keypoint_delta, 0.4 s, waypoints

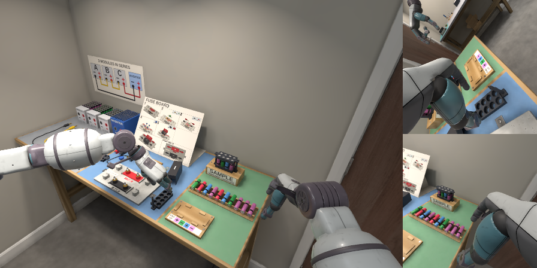R 244 559 523, -31 92 22, 39 -9 92, 56, tips 22 6 153, 22 110 154, 9 54 93. L -147 675 706, 19 94 28, -86 2 52, 42, tips 22 -15 153, 21 -101 154, 8 -54 93. Base. Camera 1622, 2 50 86, 100 -4 0

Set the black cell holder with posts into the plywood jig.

R500500500499501496502500505t500499500i500501500m500500500 L507552509507500495492501504t500495500i500505500m500500501 B500500500
